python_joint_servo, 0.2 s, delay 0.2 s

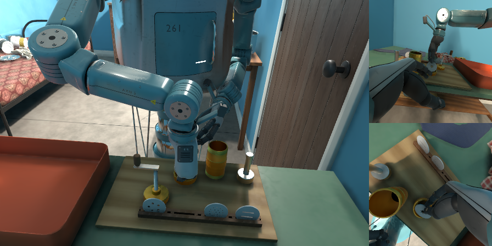R joints 66 27 -84 84 71 -82 77, 416 -99 66, -65 23 -72, 68 -24 -69, 0, tips 15 41 124, 22 53 125, 1 51 125. L joints -20 20 -34 113 49 -16 10, 267 -22 58, 0 -85 -53, -98 9 -15, 74, tips 15 -2 125, 21 -91 126, 4 -92 125. Torso joints 339. Base. Camera 881 -296 490, -80 32 -51, 35 93 3
right.servo_j([1.151, 0.466, -1.463, 1.470, 1.238, -1.424, 1.342])
right.gripper.move(0.000)
right.move_thumb(0.015, 0.041, 0.124)
right.move_index(0.022, 0.053, 0.125)
right.move_middle(0.001, 0.051, 0.125)
left.servo_j([-0.344, 0.346, -0.588, 1.967, 0.860, -0.277, 0.180])
left.gripper.move(0.074)
left.move_thumb(0.015, -0.002, 0.125)
left.move_index(0.021, -0.091, 0.126)
left.move_middle(0.004, -0.092, 0.125)
torso.move(0.339)
base.move(0.000, 0.000, 0.000)

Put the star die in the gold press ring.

right.servo_j([1.129, 0.458, -1.471, 1.449, 1.218, -1.399, 1.336])
right.move_thumb(0.018, 0.073, 0.107)
right.move_index(0.020, 0.032, 0.114)
right.move_middle(0.005, 0.038, 0.117)
